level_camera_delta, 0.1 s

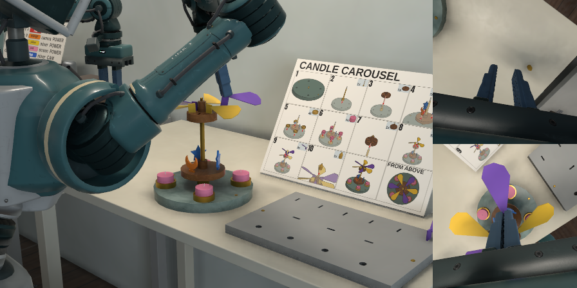R 16 278 1309, 22 97 8, 35 0 -94, 2. L -261 320 1488, 0 100 0, -89 0 46, 25. Base. Camera 496, 0 29 96, 100 1 0

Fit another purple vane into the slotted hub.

R473499503499507502498 L500500500 B500500500
